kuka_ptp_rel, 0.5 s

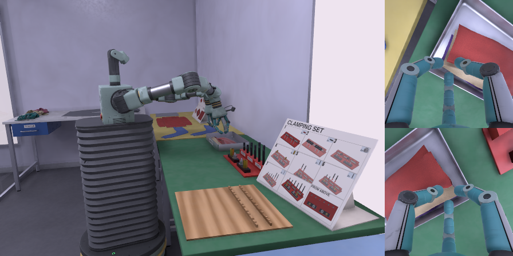R joints 110 28 -122 83 -111 84 8, 621 -234 114, 21 -18 -96, -93 -35 -14, 22, tips 0 -19 147, 17 9 146, -17 9 147. L joints 86 -2 -77 54 101 -114 -129, 658 -10 116, 27 9 -96, 76 -63 15, 22, tips 0 19 147, 16 -10 146, -17 -10 147. Torso joints 302. Base. Camera -124 -1737 486, 33 92 -20, 94 -34 -3

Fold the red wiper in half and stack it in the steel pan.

R: PTP_REL {A1 1.06, A2 0.57, A3 0.07, A4 1.81, A5 -1.28, A6 -0.26, A7 1.71}
R: GRIP(22.6)
L: PTP_REL {A1 0.60, A2 0.32, A3 0.21, A4 0.94, A5 0.31, A6 -0.48, A7 0.81}
L: GRIP(22.4)
